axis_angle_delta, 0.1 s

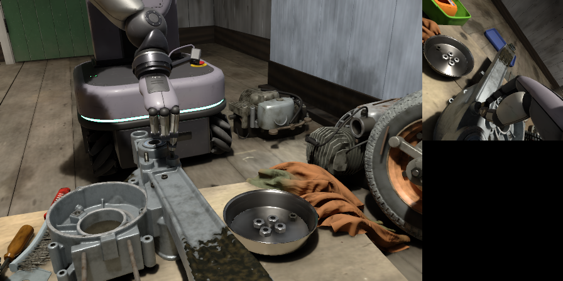R 537 -57 221, 0 0 -100, 100 -9 0, 3, tips 14 28 104, 13 50 105, 6 37 56, -9 34 51. Camera 1096 -178 465, -87 30 -39, 34 94 -4

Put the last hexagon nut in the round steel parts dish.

position: 0.1 -0.1 0.0; rotation: 0.00 -0.01 1.00 37.2; gripper: 0.0; thumb: 0.0 0.6 -0.1; index: 0.1 -0.7 -0.2; middle: 0.0 0.0 -0.1; ring: 0.0 0.0 -0.1
